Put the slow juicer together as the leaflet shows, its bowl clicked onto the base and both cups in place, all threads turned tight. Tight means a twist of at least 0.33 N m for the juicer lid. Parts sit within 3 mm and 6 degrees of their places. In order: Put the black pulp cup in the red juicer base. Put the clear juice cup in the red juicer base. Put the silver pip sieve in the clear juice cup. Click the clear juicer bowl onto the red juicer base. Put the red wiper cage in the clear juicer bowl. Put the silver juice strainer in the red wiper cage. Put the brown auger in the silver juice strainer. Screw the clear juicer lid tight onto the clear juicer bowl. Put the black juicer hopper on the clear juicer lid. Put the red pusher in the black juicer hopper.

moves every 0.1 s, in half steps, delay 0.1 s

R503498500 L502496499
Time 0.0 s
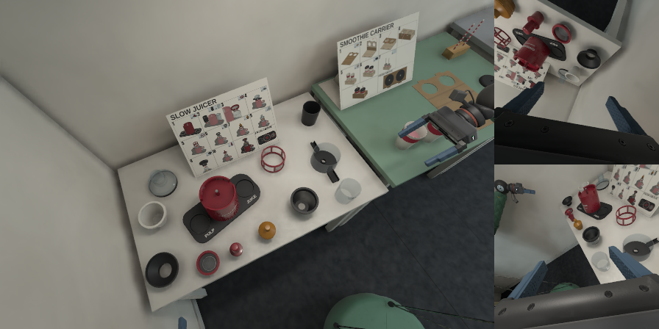C562 R614656341422555470482526595110e762681314 L444675229473566570416520449110e519681087

B503499500
B510498500
B520496500
L501500504 B529494500
R500502506 B535492499
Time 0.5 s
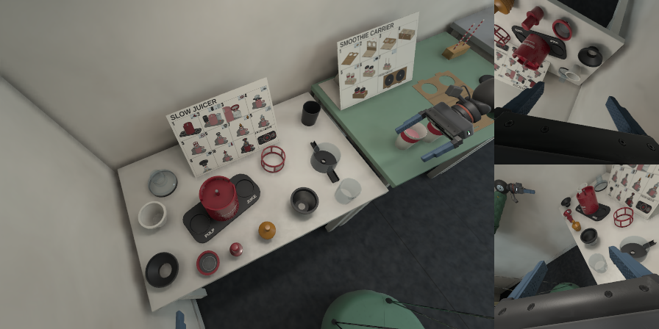C562 R611656346422555470482526595110e759681319 L441675234473566570416520449110e516680092

B537491499
B537492500
B533493500
B528494499
B520496500
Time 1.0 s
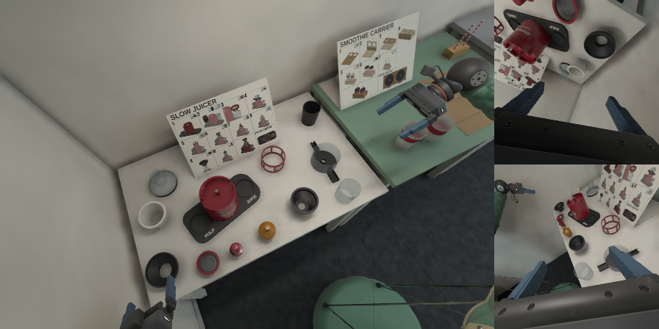C562 R603656365422555470482526595110e752681336 L433676253473566570416520449110e508681109

B509498500
hold
hold
hold
hold
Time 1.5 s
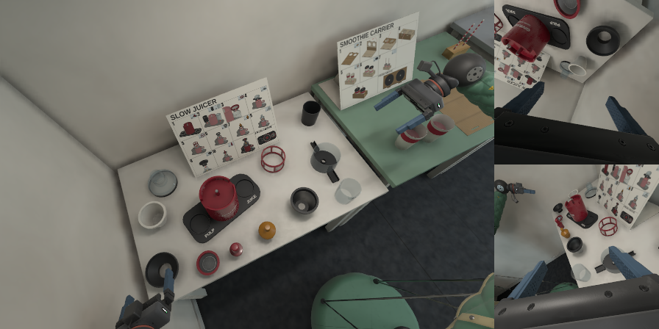C562 R602656367422555470482526595110e750681341 L432675255473566570416520449110e507681114

hold
hold
hold
hold
hold
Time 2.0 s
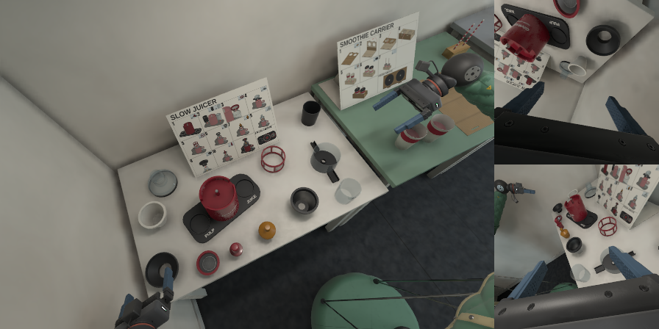C562 R602656368422555470482526595110e749681341 L431676256474566570416520449110e506681115

L517500517500502500486
L534506542501506502500
L549510563501510504500
L562512578501512504500
L569512583500514503500
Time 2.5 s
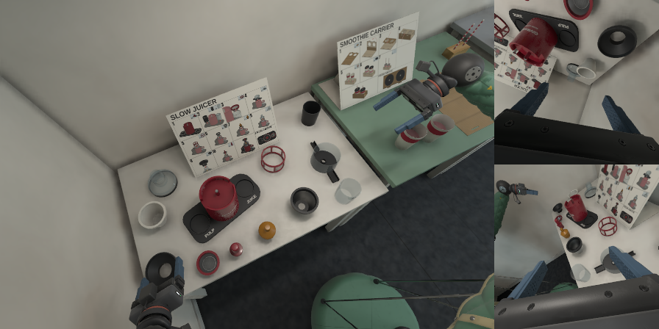C562 R602656368422556470482526595110e749681341 L440678267476565572413519454096e504682118

L569512583501514502500
L569514583503514503500
L569514583503514503500
L570514585503514503500
L569514583501512504500
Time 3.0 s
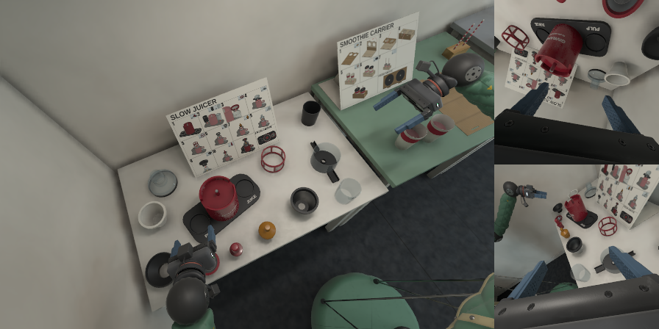C562 R602656368422555470482526595110e750681341 L458682290484564575408517466096e500689133

L570516585501512504500
L569514583503514503500
L569514583501514502500
L567514580501514502500
L565514581503514503500
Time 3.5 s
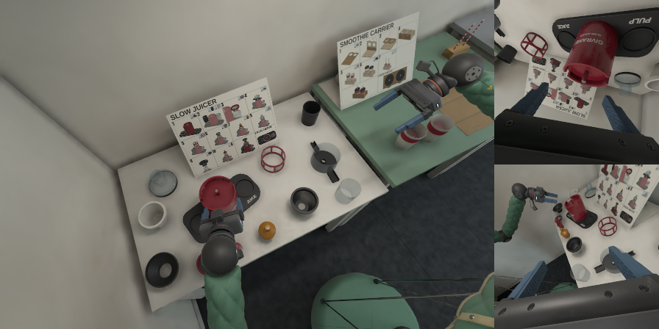C562 R602656368422555470482526595110e750681341 L477687315492563577404514478096e500698154

L568514581501514504500
L569514583501514504500
L567514580503512503500e521528588
L568514581501512502500e525526590
L568514581501514502500e521520588
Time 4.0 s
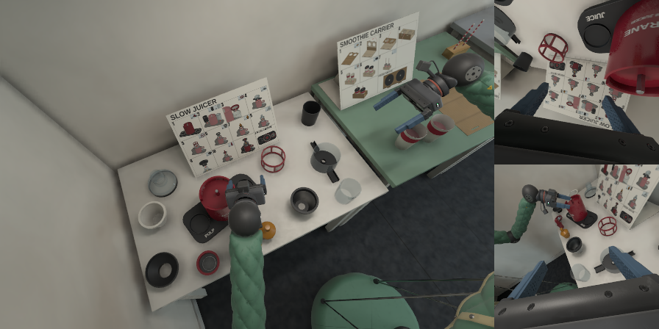C562 R602656368422555470482526595110e750681341 L496692338499562579401511490096e503706176

L565514581503514503500
L564516580501512504500
L567514580501512504500
L568514581503514503500
L567514580503514503500
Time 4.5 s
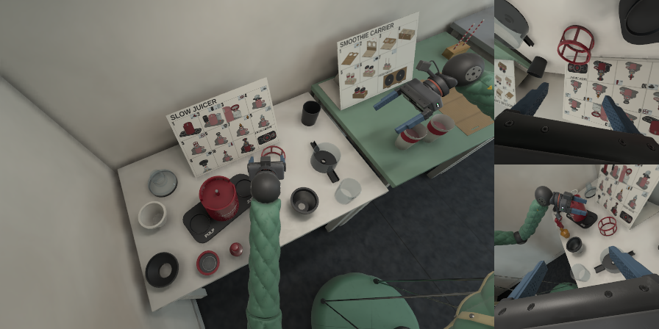C562 R602656368422555470482526595110e750681341 L515697362507561579400508503096e509710199

L567514580501514502500
L567514580501514502500
L567514580503512503500
L565514578501512504500
L565512578501512504500e534490585
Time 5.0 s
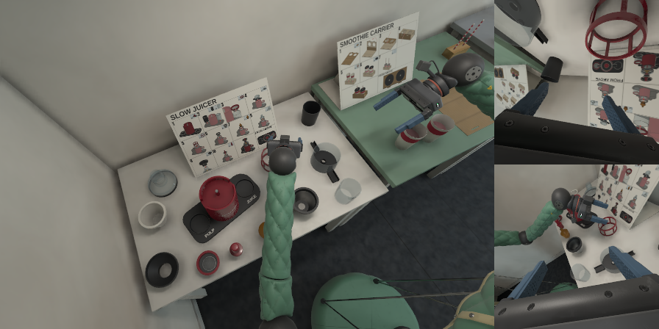C562 R602656368422555470482526595110e750681341 L533702385516561578401505516096e516710221

L568514581503514503500e536488588
L568516581503514503500e535482586
L562514578500512503500e534478585
L565514578500512503500
L561518580503512503500
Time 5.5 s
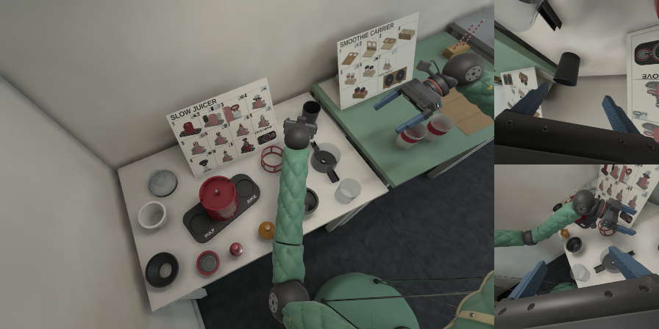C562 R602656368422555470482526595110e750681341 L552707409524561576404502528096e525706243

L557522578503510503500
L538524559501506502500
L523520539
L509510516
L501498502
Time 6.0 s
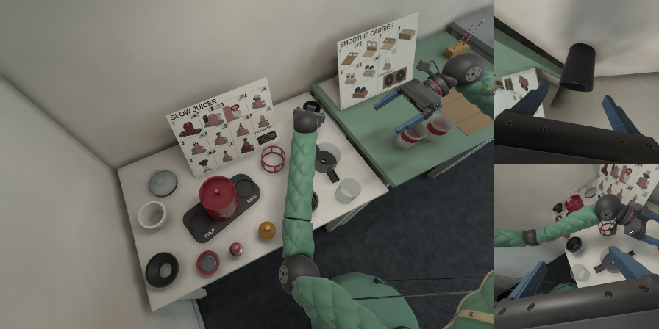C562 R602656368422555470482526595110e749681341 L563714426528561575406500535096e533700260

hold
hold
hold
hold
L500494497
L499492496
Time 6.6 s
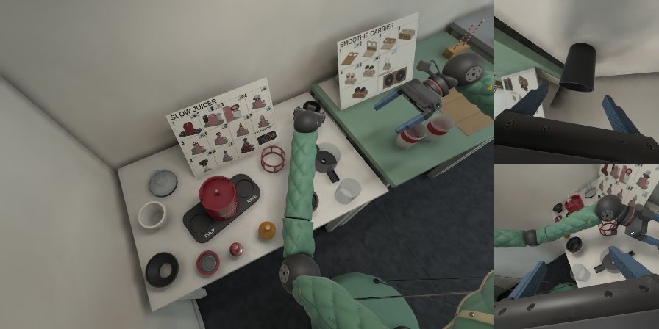C562 R602656368422555470482526595110e750681341 L563714426527561575406500535096e533700260

hold
hold
hold
L505508509
L510518521
L513526531
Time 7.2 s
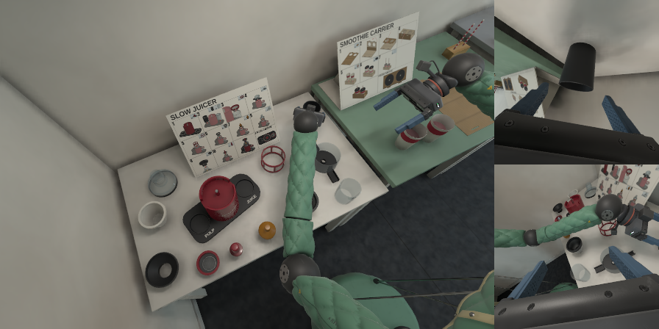C562 R602656368422555470482526595110e750681341 L563715427527560575406500535096e534700261

L514528535
L513526534
L512522529
L510516521
L506510513500500500500
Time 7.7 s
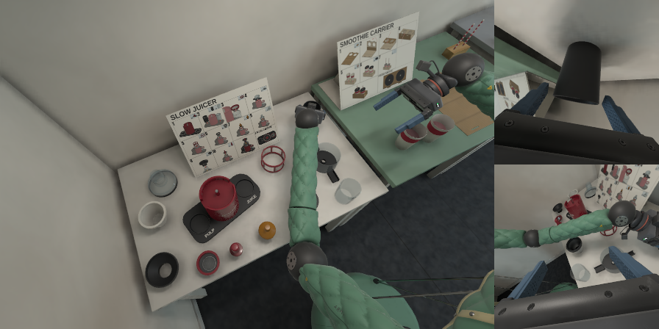C562 R602656368422555470482526595110e750681341 L567723436527561575406500535096e539697269

L504502505
hold
hold
L500496497500500500478
hold
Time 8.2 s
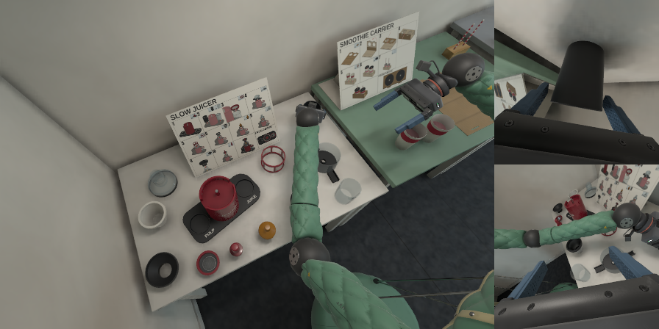C562 R602656368422555470482526595110e749681341 L568725438528561575406500535096e541696271

hold
hold
hold
L499496498500500500494
hold
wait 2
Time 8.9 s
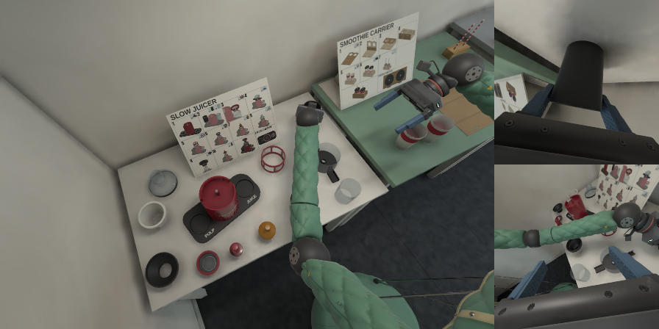C562 R602656368422555470482526595110e750681341 L568725439528561574406500535078e541695271

L500472497501508502506
L500446497500514503500e487474525
L497420505497520505500e480454538
L494406511498526507500e474438552
L484400509498528507500e467434550
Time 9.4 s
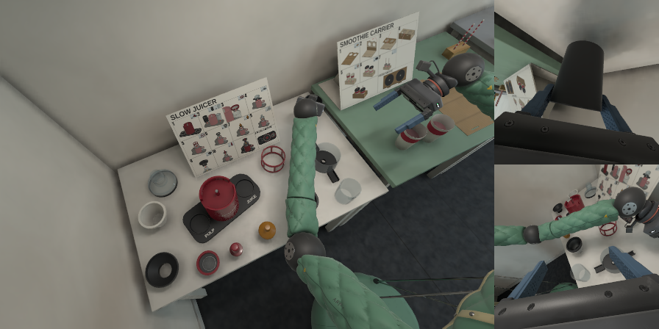C562 R602656368422555470482526595110e750681341 L568712440534563570411498546078e537691274

L470414496498524507500e465444536
L451426468500518506500e454466505
L435438443500514503500e443486477
L429454430500510503500e442498463
L426464424500508503500e442502455
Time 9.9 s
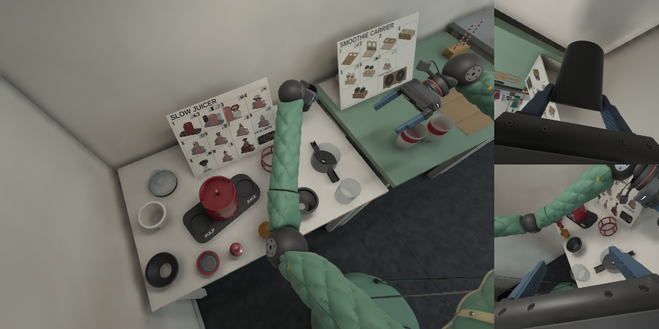C562 R602656368422555470482526595110e750681341 L555693433543565562421494561078e523681276

L426470421e447506448
L428474420500504500500e449508444
L429480418e452508444
L427482418500502500500e453506440
L427480418501502502500e453504440
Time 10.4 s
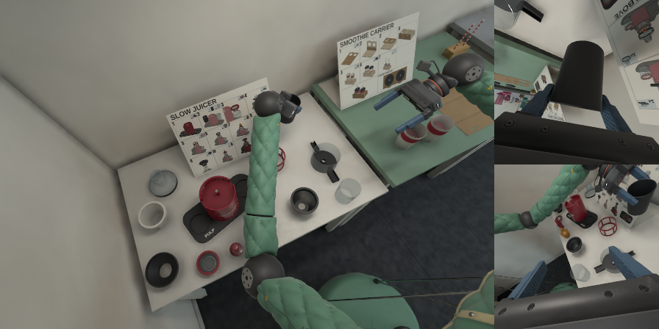C562 R602656368422555470482526595110e750681341 L536686412544566561424492564078e506684259

L427480418e455502439
L428482417500502500500e458500439
L428480417498502501500e459496440
L428478420500502503500e460494442
L429480421e462492441
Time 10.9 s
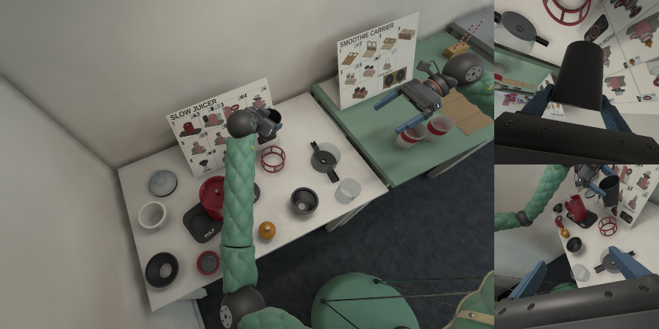C562 R602656368422555470482526595110e750681341 L516681390544567560425491565078e493685238

L428480420500502500500e465492438
L427480418500502500500e466490439
L429480421501502502500e469488440
L427480418e469486437
L431478420500504500500e472484443
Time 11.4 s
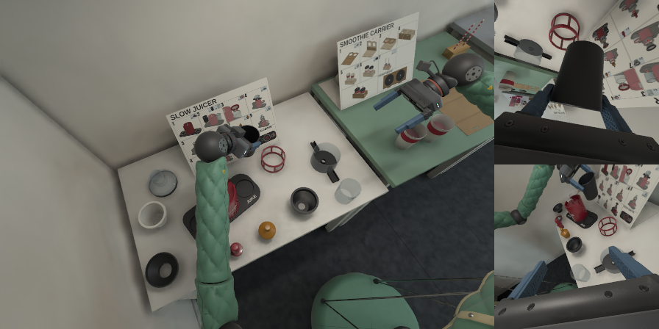C562 R602656368422555470482526595110e750681341 L496676368544567560426489566078e482682218

L429480418e473482441
L427480418500502503500e475480440
L429480421e477480443
L428480420e480480443
L427482418500502500500
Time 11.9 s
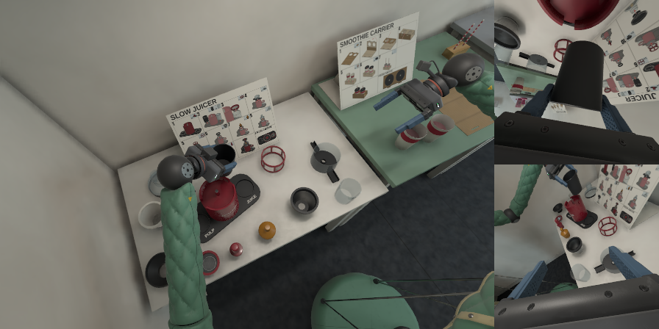C562 R602656368422555470482526595110e750681341 L476671346544568559427489568078e474677199

L428484417
L431492420500498500500
L428504420502492499500
L430516423502488499500e503498436
L440540430502480496500
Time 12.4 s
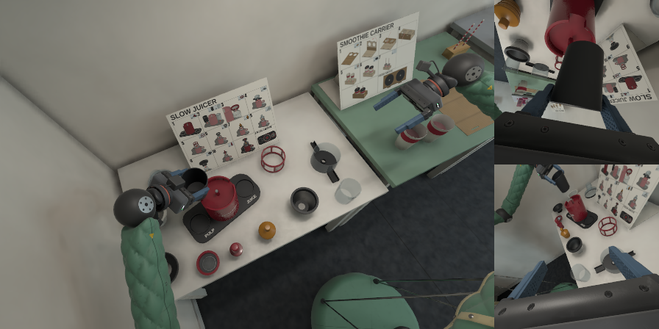C562 R602656368422555470482526595110e750681341 L456670324543567561425489565078e470671178

L453564443501474492500
L471580464501468492500
L487590482501466492500
L498592494502466490500
L502594499502464490500e547552483
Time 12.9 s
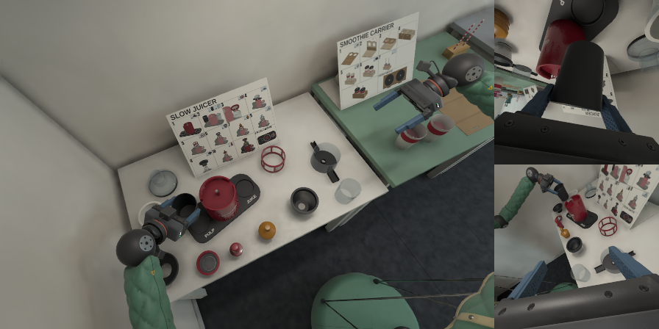C562 R602656368422555470482526595110e750681341 L446691314530563571410495542078e477676160

L503590500502468493500
L504592499502474493500
L503572497502484496500
L503552497500492497500
L502526499
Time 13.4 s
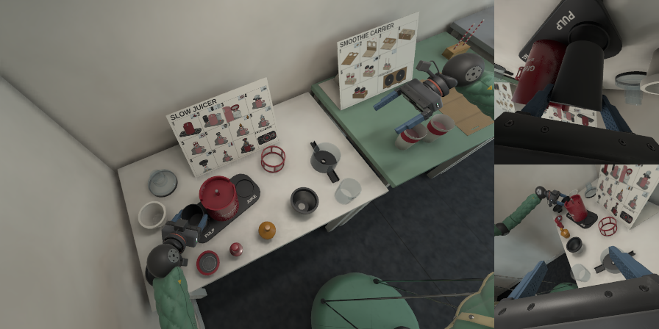C562 R602656368422555470482526595110e750681341 L446714313516561578402500520078e488688155

hold
hold
hold
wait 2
L503496500
hold
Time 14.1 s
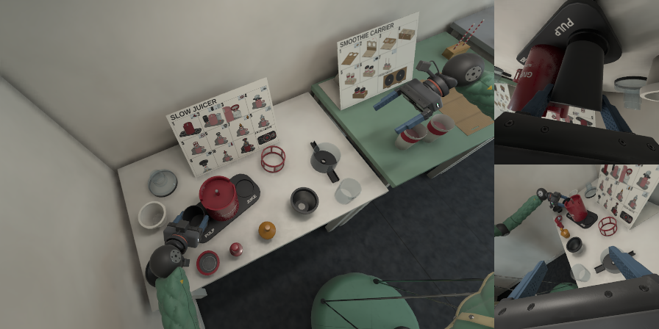C562 R602656368422555470482526595110e750681341 L446717313516561578402501520078e489689155

hold
hold
L499506498
L497518500501500502500
L498522501
L502520499
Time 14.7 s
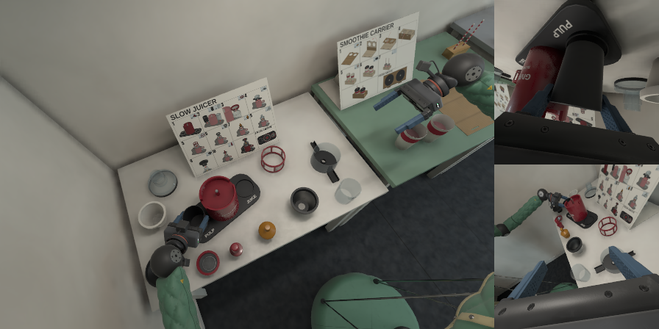C562 R602656368422555470482526595110e750681341 L446719314516561578402500520078e490690156

L502510499
hold
hold
L502498499500500500513
hold
hold
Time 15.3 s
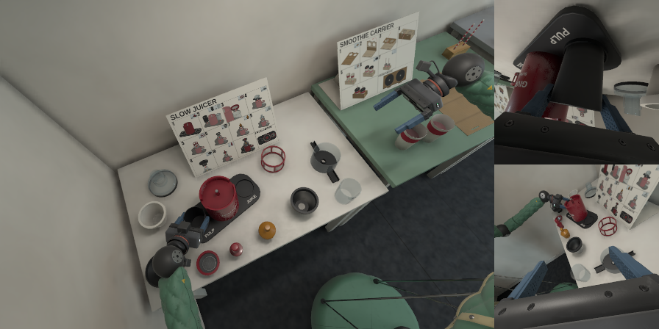C562 R602656368422555470482526595110e750681341 L446722314516560578402500520078e490691156

hold
hold
hold
R502508493503500500486 L498488489
R504526483504500499500 L495476470
R506548471507502499500 L492462451
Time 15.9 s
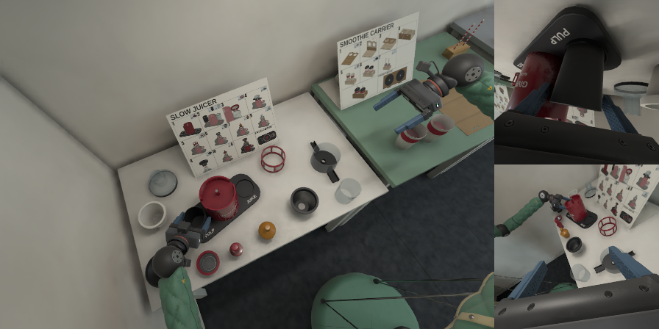C562 R602657367422556471482525595108e750681340 L446721313516560578402500520091e490690155

R507568459511502498500 L490450440e495476457
R509582452513502497500 L488444437500494500500
R508588451513502497500 L483442438498484501500
R509590452513502497500e518526442 L481444448498476501500
R509588452514502498500 L480450459499468498500
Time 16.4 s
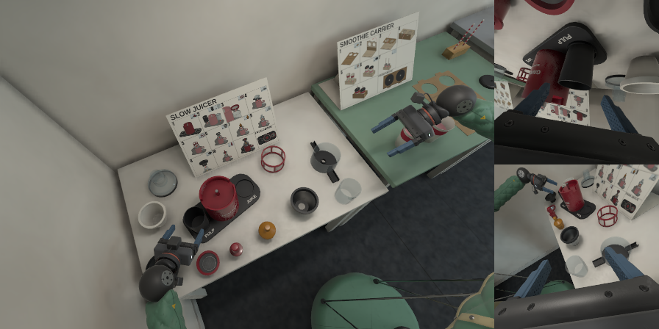C562 R603677357423560478484516597096e758685328 L442709298511561579401500514091e489681140

R509586455514502498500 L482456468499464498500
R509588455513502497500 L482454468497462500500
R503588455513502497500 L482454468497462500500e517508483
R492588457510502496500 L482454468500462500500
R484574466509502498500 L484456466500464500500
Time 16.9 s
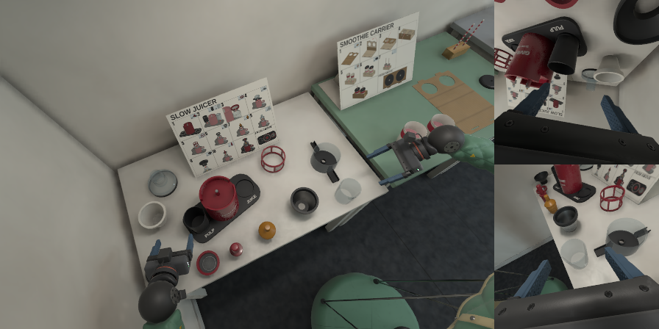C562 R605702344424564487486504599096e763691310 L437696288485562577402500481091e491677129

R480550480 L484456466497462500500
R485528492 L485456468497462500500
R493510498 L485456468497464500500
L488460471497468500500
L493470477498476501500
